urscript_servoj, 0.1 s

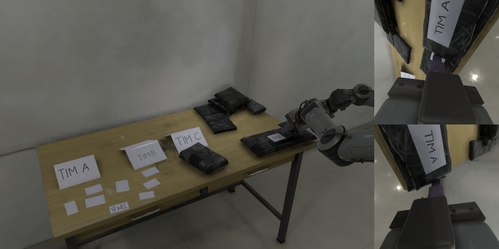R joints 28 32 -26 86 -38 -56 -16, 654 -287 97, 63 -5 -78, 77 -13 63, 0. L joints 50 -11 -58 48 -13 -58 -22, 672 -127 93, 62 -9 -78, -78 4 -63, 0. Torso joints 381. Base. Camera -28 965 797, 70 -53 -48, -61 -79 -1
servoj([0.4863, 0.5528, -0.4522, 1.5046, -0.6687, -0.9849, -0.2716]) # right
rq_move(255) # right
servoj([0.8791, -0.1918, -1.0159, 0.8327, -0.2299, -1.0122, -0.3788]) # left
rq_move(255) # left
set_torso([0.381])
set_base([0.000, 0.000, 0.0000])

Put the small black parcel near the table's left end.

servoj([0.5213, 0.5342, -0.4574, 1.4610, -0.7376, -0.8734, -0.3341]) # right
servoj([0.8467, -0.1691, -1.0447, 0.9239, -0.1611, -1.1143, -0.3121]) # left
